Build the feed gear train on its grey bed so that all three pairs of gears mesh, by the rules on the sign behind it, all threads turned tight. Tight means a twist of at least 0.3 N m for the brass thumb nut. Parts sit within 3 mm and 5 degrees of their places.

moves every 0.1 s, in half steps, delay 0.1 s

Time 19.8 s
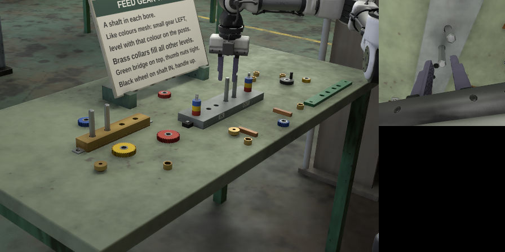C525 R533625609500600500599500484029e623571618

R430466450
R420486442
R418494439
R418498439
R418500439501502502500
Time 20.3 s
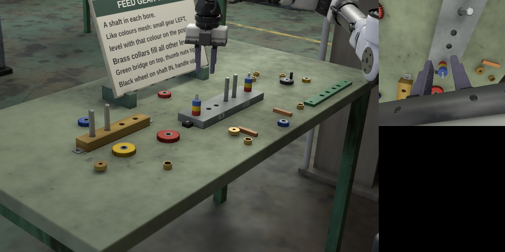C525 R514617595501600500599499484029e601566615

R418498439
R419498440
R419498440
R418498439
R418498439
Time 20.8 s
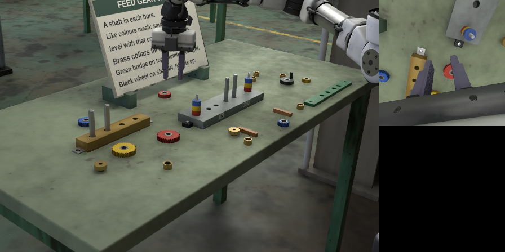C525 R492617579500600500599500483029e577565607

R417498442
R417498442
R418498439
R418500439498502501500
R420502442
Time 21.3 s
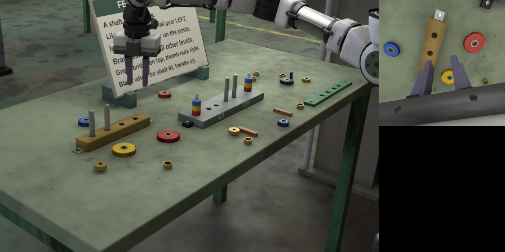C525 R469616562500600500599500483029e554565590

R433506451
R451512465
R471514481
hold
hold
